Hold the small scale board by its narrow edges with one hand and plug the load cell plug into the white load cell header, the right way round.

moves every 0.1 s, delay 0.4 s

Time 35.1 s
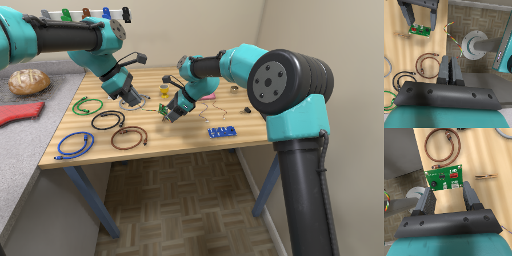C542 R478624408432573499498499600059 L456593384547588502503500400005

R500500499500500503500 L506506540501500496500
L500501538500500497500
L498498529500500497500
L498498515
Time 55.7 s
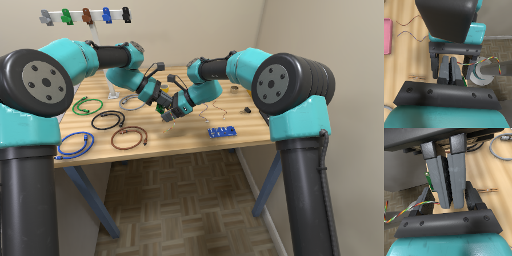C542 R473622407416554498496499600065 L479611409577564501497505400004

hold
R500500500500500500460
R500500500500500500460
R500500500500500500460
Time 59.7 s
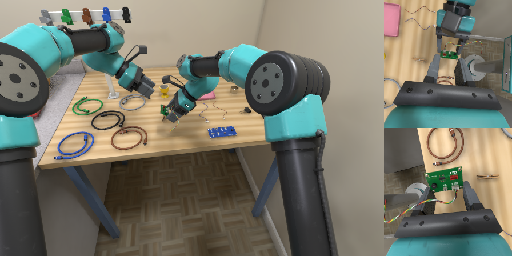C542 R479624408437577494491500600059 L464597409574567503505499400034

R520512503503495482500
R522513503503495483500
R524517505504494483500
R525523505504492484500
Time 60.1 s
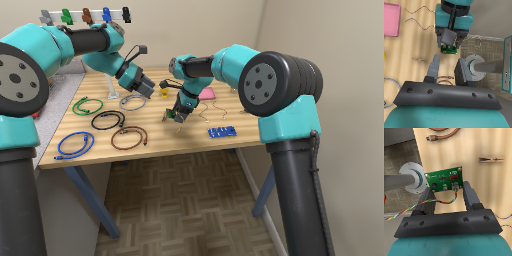C542 R487628409460591494484500599059 L464597409574567503505499400034

R522534504503491487500
R520541503503491491500
R513536502502494495500
R505525501
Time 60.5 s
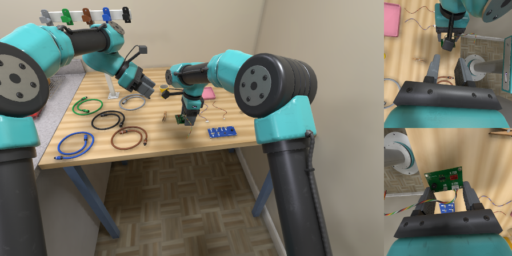C542 R495633411482598496477500597059 L464597409574567503505499400034

R500514500
R501506500
hold
hold
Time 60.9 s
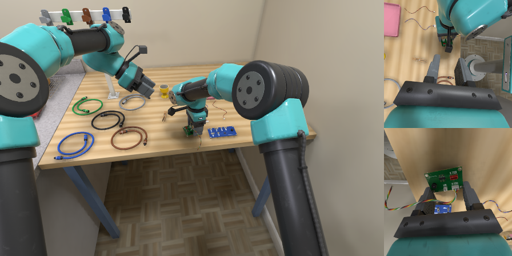C542 R504650412497600498465501594059 L464597409574567503505499400034

hold
R500500500500500500513
hold
hold
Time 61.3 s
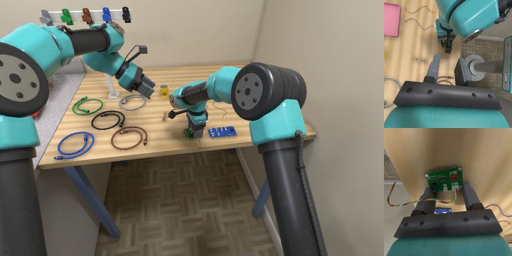C542 R504652412496600498466500594059 L464597409574567503505499400034

hold
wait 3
R500493500
R500482500
R502468501
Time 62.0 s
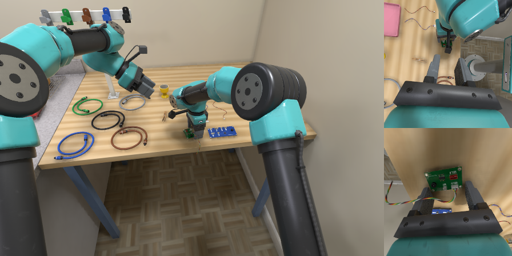C542 R504652412496600498466500594072 L464597409574567503505499400034

R505457502
R507455503
R508459503
R506473502
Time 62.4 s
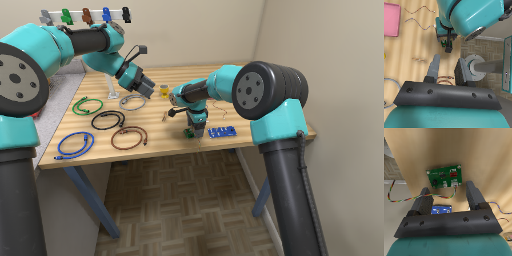C542 R504649412497600498466500594072 L464597409574567503505499400034

hold
hold
R500500500
hold
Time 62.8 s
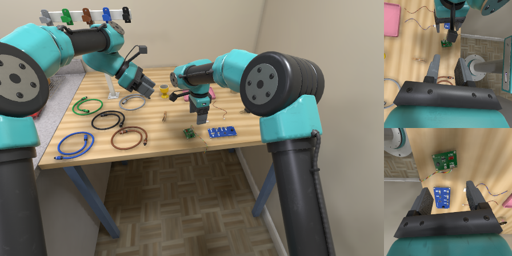C542 R507630413496600499466500594072 L464597409574567503505499400034

hold
hold
hold
hold
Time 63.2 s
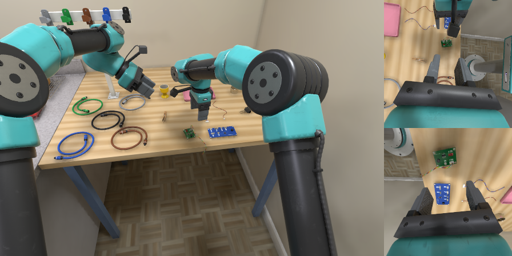C542 R507627413496600498466500594072 L464597409574567503505499400034

hold
hold
hold
hold
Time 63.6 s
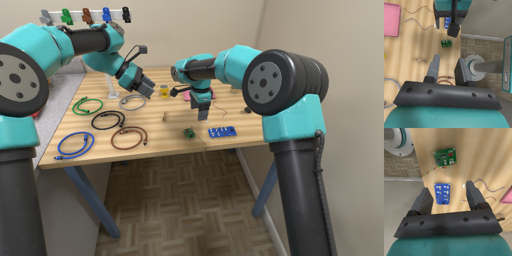C542 R507627413496600498466500594072 L464597409574567503505499400034

hold
hold
hold
hold
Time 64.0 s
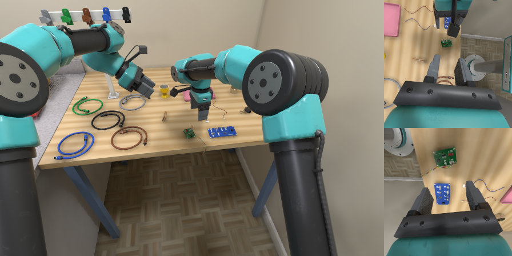C542 R507627413496600498466500594072 L464597409574567503505499400034

done
